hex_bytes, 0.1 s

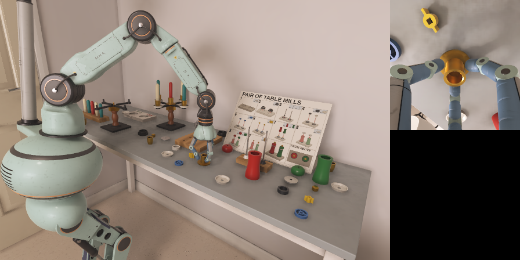R 51 446 917, 0 100 0, 99 0 -12, 35, tips 0 -26 146, 22 13 145, -21 12 145. Base. Camera 475, 1 33 94, 100 -3 0

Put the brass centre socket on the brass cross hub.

800800806800800800B04800800800800800800800800800800800800
